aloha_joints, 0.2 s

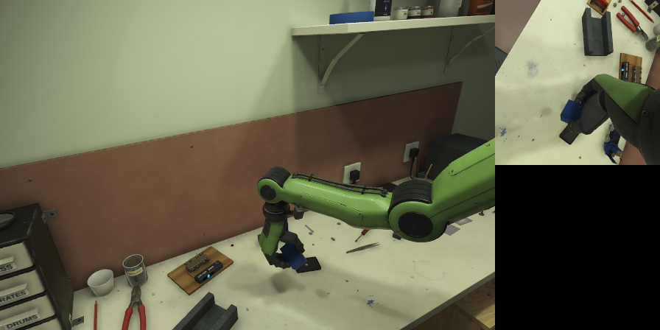R joints 37 4 58 -95 -46, 546 -236 114, -43 -46 -77, 58 51 -63, 34, tips 15 21 124, 21 70 126, 4 70 126, -13 70 122. Torso joints 848. Camera 346 354 652, 43 -81 -40, -89 -45 -6
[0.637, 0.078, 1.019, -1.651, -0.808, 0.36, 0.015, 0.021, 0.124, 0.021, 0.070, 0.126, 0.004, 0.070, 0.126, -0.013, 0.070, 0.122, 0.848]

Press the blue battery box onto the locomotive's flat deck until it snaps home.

[0.648, 0.078, 0.977, -1.682, -0.956, 0.21, 0.016, 0.039, 0.120, 0.020, 0.060, 0.124, 0.004, 0.064, 0.124, -0.013, 0.068, 0.121, 0.848]
